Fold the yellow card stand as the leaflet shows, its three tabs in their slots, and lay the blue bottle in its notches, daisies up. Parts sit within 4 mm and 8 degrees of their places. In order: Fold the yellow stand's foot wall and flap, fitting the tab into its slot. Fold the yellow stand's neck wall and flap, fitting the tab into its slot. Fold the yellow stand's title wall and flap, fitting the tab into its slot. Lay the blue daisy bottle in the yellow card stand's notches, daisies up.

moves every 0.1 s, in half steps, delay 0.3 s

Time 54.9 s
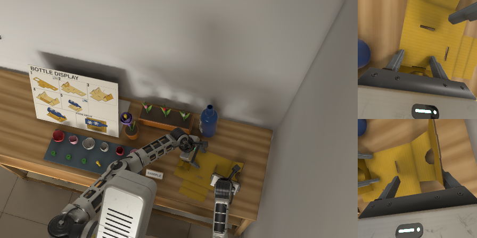C566 R527908353515590541592503460096e513893267 L501916378541589482460500408066e423851345

R462496519504498509497
R464502518507500519500
R467502519511500528495
R472502515512500532500
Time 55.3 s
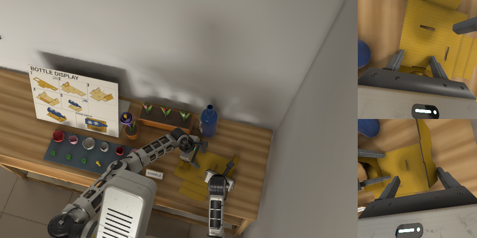C566 R521904356513590542592505461095e511893272 L501916378541589482460500408066e423851345

R475500514512500532496
R479500512511500530500
R485500510512500525496
R495504504
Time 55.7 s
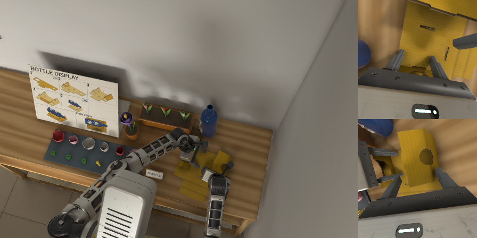C566 R514903359496587548589526462085e506894272 L501916378541589482460500408066e423851345

R506508500501500504483
R516512496497500499500
R523514493495500493483
R525516493491500482500
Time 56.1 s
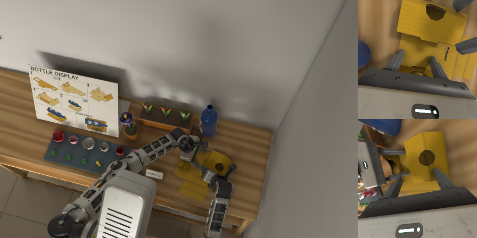C566 R511903360484583554584540464068e502894271 L501916378541589482460500408066e423851345

R525516493487500471490
R523514493485500465500
R519514495485500467495
R514514497487500471500
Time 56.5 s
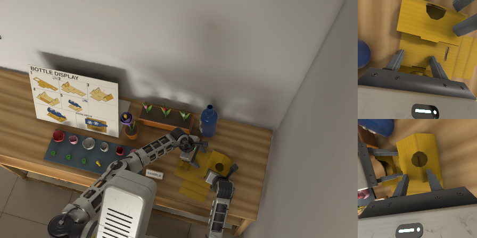C566 R516906358492586550588530462037e505894270 L501916378541589482460500408066e423851345

R512514498488500475496
R510508498492500484500
R510504498498500494493
R506502500
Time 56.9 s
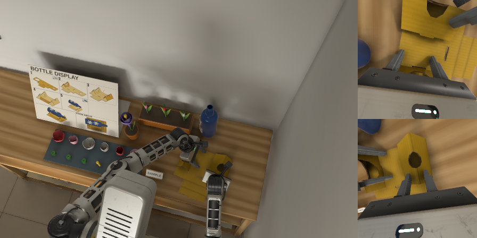C566 R519908357513590541592505461029e508893271 L501916378541589482460500408066e423851345

R504504500498500501492
R503502501
R501504502
hold
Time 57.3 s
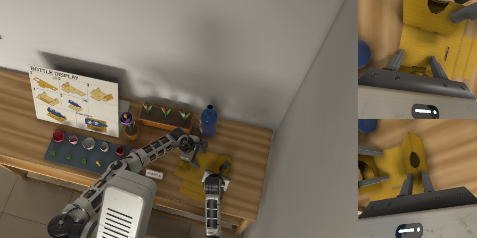C566 R520908356517590540592500461023e509893271 L501916378541589482460500408066e423851345

R501504502501500502495
hold
hold
hold
R500496504498500501523
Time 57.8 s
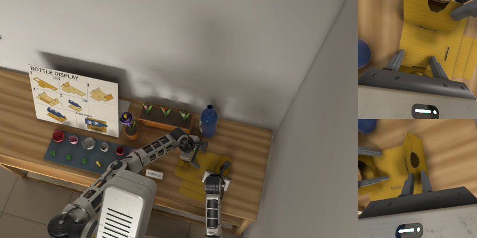C566 R520907356517590540592500460019e510893272 L501916378541589482460500408066e423851345

R499486503
R501478504
R500476500501498502500
R487472488500484500500
R471474475502468499500
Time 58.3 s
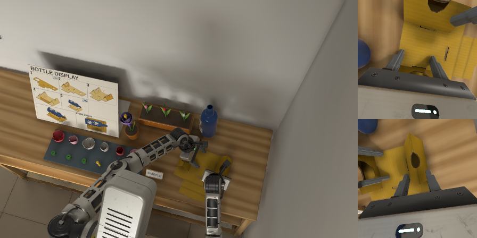C566 R520906356517590539592499461042e510893273 L501916378541589482460500408066e423851345

R464482473501452497500
R462490478501442497504
R461498481501438497500
R461500481502436499503
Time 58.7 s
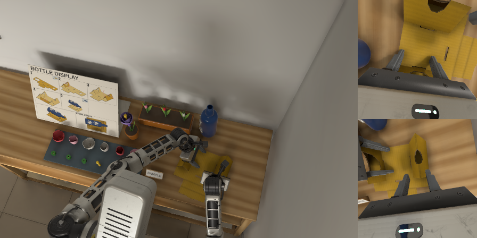C566 R517900353513590542596500472042e511892272 L501916378541589482460500408066e423851345

R459504481499436498500
R459506483499436498504e523492487
R459510483501436497500e519492488
R461512483502438499504
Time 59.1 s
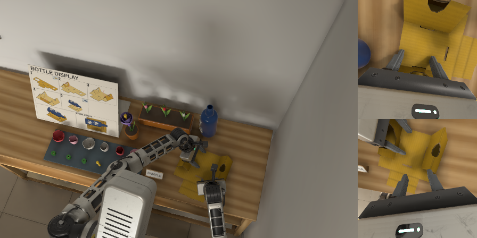C566 R508898348495589545599497517049e518891266 L501916378541589482460500408066e423851345

R461516483502438499500
R464520484501438497503
R469522486501442497500
R476522488499452498500
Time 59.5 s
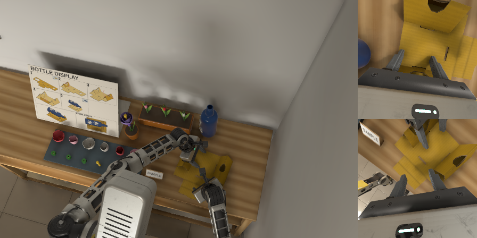C566 R499899344477589539580495560057e523889263 L501916378541589482460500408066e423851345

R482526492500466500500
R488530496500480500500
R496522500500490500500
R500510500
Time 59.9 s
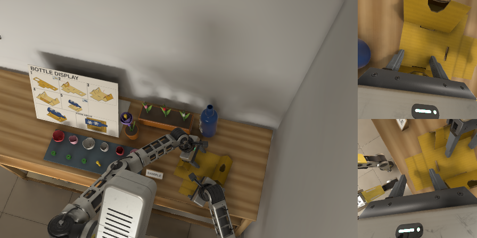C566 R492904340464590526548493587060e528887263 L501916378541589482460500408066e423851345

hold
hold
R503524503e490506491
R501548504
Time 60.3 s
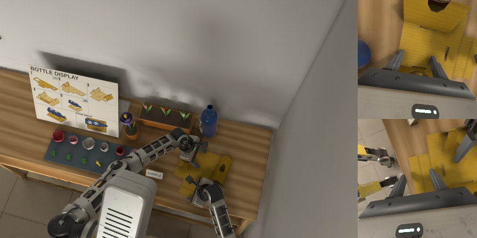C566 R490908339462590523539493592060e528887263 L501916378541589482460500408066e423851345

R501548504 L498522501
R504534505
R506518511
R507506519
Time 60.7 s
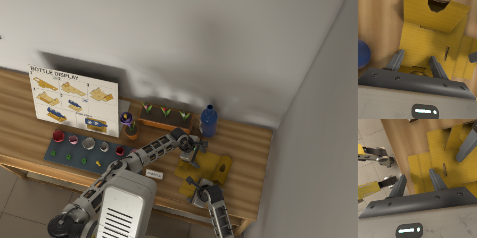C566 R490912339462590523539493592060e527888261 L501916378541589482460500408066e423851345

R507494519
R505482513
R504470511
R507464512
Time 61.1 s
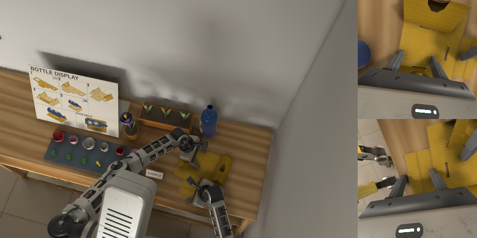C566 R490916341462590523539494592061e526888261 L501916378541589482460500408066e423851345

R509464518
R510466522
R509472522 L497522499
R509474524
